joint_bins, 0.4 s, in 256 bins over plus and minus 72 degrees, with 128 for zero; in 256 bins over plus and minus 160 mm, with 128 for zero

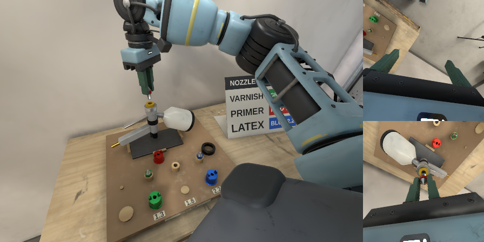R joints 146 42 -97 79 -74 104 -163, 569 -292 257, 0 0 -100, -35 94 0, 18. L joints 167 37 -86 95 -48 115 -111, 390 186 419, 0 0 -100, 0 100 0, 110. Torso joints 344. Base. Head -46 38. Camera 196 -62 458, 56 -57 -61, -71 -70 0

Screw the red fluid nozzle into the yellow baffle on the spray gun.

126 129 128 131 127 125 129 1 128 128 128 128 128 128 128 255 128 128 128 128 128 128
